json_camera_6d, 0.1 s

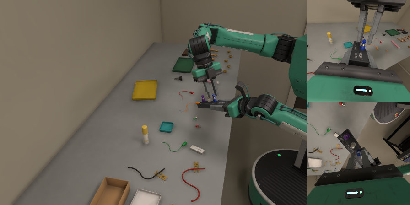R 247 -36 1087, 32 91 25, 92 -37 17, 19. L 263 9 1081, -60 -4 80, 74 -41 53, 43. Camera 832, -7 -83 -55
{"right": {"position": [0.247, -0.036, 1.087], "rotation": [-0.242, -0.175, 0.954, 0.916, -0.365, 0.166], "gripper": 0.019}, "left": {"position": [0.263, 0.009, 1.081], "rotation": [-0.310, -0.911, -0.273, 0.740, -0.412, 0.532], "gripper": 0.043}}

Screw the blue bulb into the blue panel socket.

{"right": {"position": [0.248, -0.036, 1.087], "rotation": [-0.661, 0.026, 0.750, 0.680, -0.402, 0.613], "gripper": 0.019}, "left": {"position": [0.263, 0.009, 1.081], "rotation": [-0.310, -0.911, -0.273, 0.740, -0.411, 0.532], "gripper": 0.033}}
